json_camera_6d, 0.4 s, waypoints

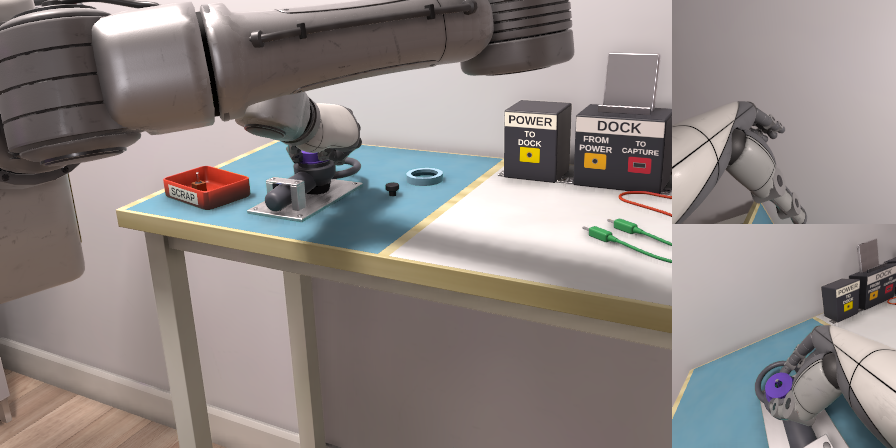R -30 -106 1173, -24 36 90, 93 -19 32, 21, tips 14 24 134, 17 75 135, 7 49 68, -11 47 60. L -453 -397 1340, 99 -14 6, 8 19 -98, 104, tips 9 10 133, 25 -112 135, 6 -113 135, -11 -113 131. Base. Camera 1185, -7 -93 -36
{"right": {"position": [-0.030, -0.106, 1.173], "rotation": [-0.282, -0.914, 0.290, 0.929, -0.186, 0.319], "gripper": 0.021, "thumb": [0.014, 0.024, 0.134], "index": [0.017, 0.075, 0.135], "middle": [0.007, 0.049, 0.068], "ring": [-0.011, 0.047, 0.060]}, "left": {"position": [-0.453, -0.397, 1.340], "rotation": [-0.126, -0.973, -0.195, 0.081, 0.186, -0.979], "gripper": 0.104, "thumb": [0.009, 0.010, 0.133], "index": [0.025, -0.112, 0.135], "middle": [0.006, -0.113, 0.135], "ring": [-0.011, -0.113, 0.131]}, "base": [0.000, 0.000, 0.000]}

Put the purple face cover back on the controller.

{"right": {"position": [-0.030, -0.104, 1.174], "rotation": [-0.284, -0.914, 0.290, 0.929, -0.187, 0.319], "gripper": 0.022, "thumb": [0.014, 0.024, 0.134], "index": [0.017, 0.076, 0.135], "middle": [0.007, 0.048, 0.068], "ring": [-0.011, 0.046, 0.060]}, "left": {"position": [-0.453, -0.397, 1.340], "rotation": [-0.127, -0.973, -0.194, 0.081, 0.185, -0.979], "gripper": 0.104, "thumb": [0.009, 0.010, 0.133], "index": [0.025, -0.112, 0.135], "middle": [0.006, -0.113, 0.135], "ring": [-0.011, -0.113, 0.131]}, "base": [0.000, 0.000, 0.000]}
